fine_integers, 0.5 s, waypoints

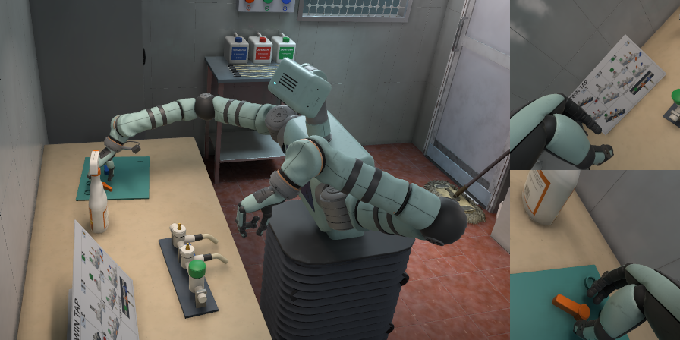R 693 -373 33, 0 0 -100, 92 40 -1, 32, tips 13 17 104, 20 62 105, 5 61 106. L 399 360 332, 0 0 -100, -100 -1 0, 9, tips 12 -24 104, 13 -55 105, 6 -36 62. Base. Camera 676 1163 973, -28 -82 -50, -96 27 8
69307,-37329,3329,-17251,-26246,95,3230,1252,1662,10437,1999,6155,10502,521,6148,10574,39889,36024,33175,-22270,22155,-51,949,1245,-2370,10427,1256,-5529,10530,551,-3629,6189,0,0,0

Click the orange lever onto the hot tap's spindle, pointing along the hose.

69333,-37348,1966,-17265,-26255,108,3075,1261,1812,10439,1998,6060,10502,519,5944,10525,39895,36043,33172,-22271,22157,-50,908,1228,-2368,10450,1248,-5525,10531,547,-3638,6209,-1,-4,-2
